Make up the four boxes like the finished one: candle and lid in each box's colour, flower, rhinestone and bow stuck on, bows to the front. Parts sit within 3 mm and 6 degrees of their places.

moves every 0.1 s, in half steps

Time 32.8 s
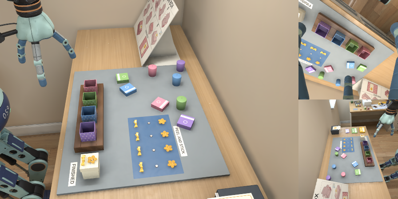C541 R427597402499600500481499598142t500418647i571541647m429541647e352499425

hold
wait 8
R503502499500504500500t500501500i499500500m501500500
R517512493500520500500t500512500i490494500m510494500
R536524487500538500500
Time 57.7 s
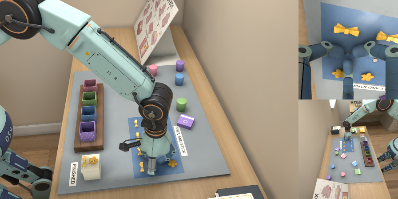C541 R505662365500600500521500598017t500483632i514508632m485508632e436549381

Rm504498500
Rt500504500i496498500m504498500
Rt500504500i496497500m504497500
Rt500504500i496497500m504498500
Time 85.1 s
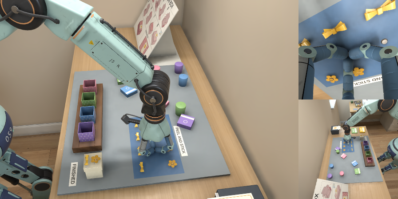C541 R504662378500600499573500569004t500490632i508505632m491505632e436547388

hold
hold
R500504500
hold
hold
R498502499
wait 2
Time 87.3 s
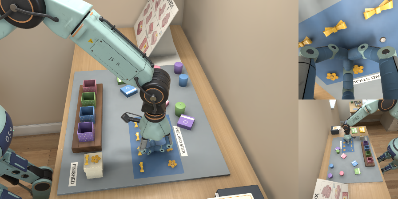C541 R504660378500600499573501569000t500493632i506503631m494503632e436546388

R500490500t500490501i509505501m491505501
R500490500t500490501i509505502m491505501
R500494500t500493501
R500498500
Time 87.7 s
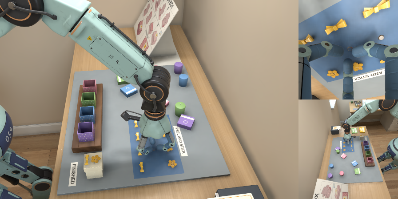C541 R504659378500600499573501569017t500483633i514508633m486508632e435545388

Rt500500499i501501500m499501500
Rt500501500
R500502500
R499508504
R498514506502500501500
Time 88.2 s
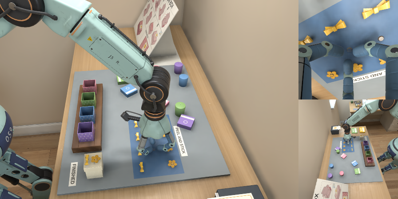C541 R504660378500600500573501569018t500483633i515509633m485509632e435546388

R498516506
R499514502
R500510500
hold
Rt500499500
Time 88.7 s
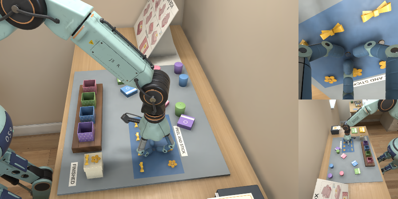C541 R504662379500600500573500569018t500484632i515509632m485509632e436547388

R500504500
hold
R498504499i500500501
hold
Rt500499501m500500501
hold
Rt500504501i496497501m504498501
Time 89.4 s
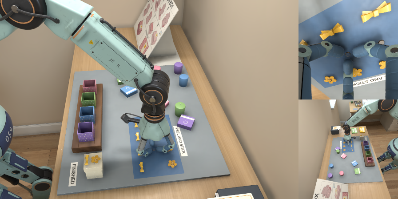C541 R504662379500600500573500569018t500483632i514508632m485508632e436547388

Rm504498500
Rt500505500m504498500
Rt500504500i496498500m504497500
Rt500504500i496498500m504498500
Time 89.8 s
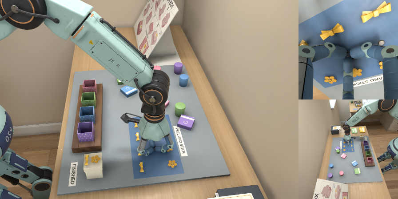C541 R504662379500600500573500569007t500488632i510506632m490506632e436547388

Rt500504500i496498500m504498500
Rt500502500i498499500m502499500
Rt500504497i494496495m507496495
R500506500500500500500t500509493i487493489m513493489
Rt500512490i483490484m517490484
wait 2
